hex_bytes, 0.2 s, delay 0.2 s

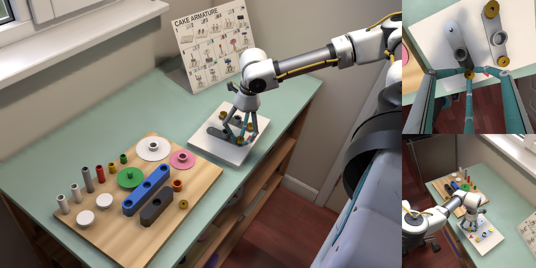R 184 781 814, 0 100 0, 99 0 14, 23, tips 0 -15 199, 14 10 199, -17 11 199. Base. Camera 830, 5 69 73, 100 -7 0

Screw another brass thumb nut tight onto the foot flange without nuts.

8017FF7F480780451FD638007E38048188098037EF80F805800800800
